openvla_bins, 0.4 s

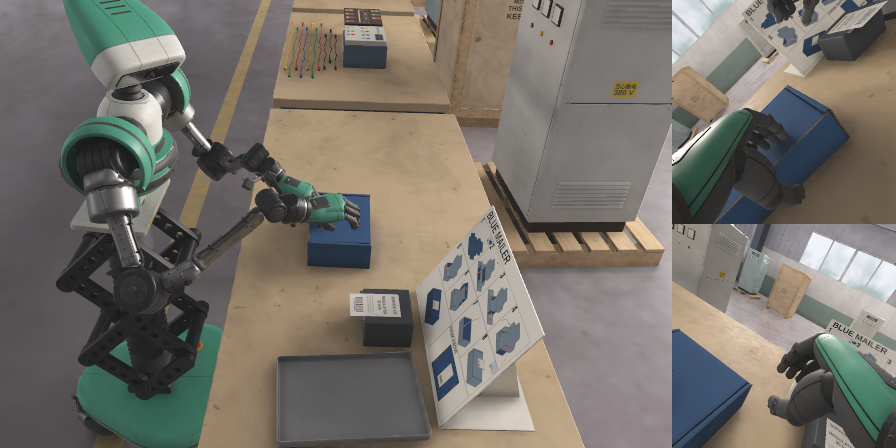R 10 -4 1464, 33 50 80, 87 -49 -6, 31, tips 15 24 124, 21 70 125, 4 70 125, -12 70 122, -28 73 109. L -82 -4 1655, 21 85 49, -93 2 36, 63, tips 15 -8 124, 21 -86 125, 4 -86 126, -13 -86 122, -27 -88 109. Base. Camera 1012, 4 -82 -56

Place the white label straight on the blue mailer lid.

118 189 63 94 178 149 57 128 132 128 128 126 128 128 127 128 128 126 128 128 126 128 136 94 127 127 143 137 151 128 125 128 128 129 128 128 131 127 128 131 128 128 130 128 128 128 128
